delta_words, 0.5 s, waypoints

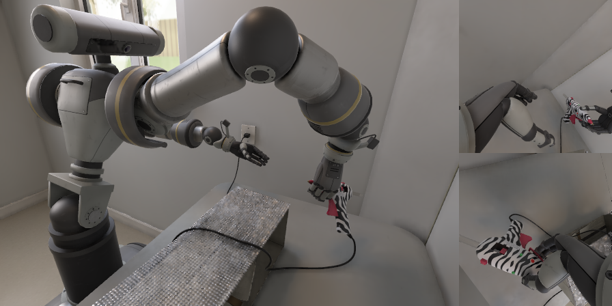R 260 324 556, -2 71 71, -20 69 -70, 33, tips 14 15 104, 17 62 105, 3 61 105, -10 54 100, -23 59 92. L 104 323 750, 47 18 -86, -82 -27 -51, 70, tips 13 2 104, 17 -80 107, 3 -81 105, -10 -81 102, -22 -79 90. Camera 516, 0 38 93, 100 -1 0

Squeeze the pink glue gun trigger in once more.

R right 66 down 76 near 50 tipnear 13 cw 4 tipright 5 close 15t500530490i500487497m500486495r500499500l500501500 L right 0 open 1t500500500i500496498m500499500r500500500l499497499
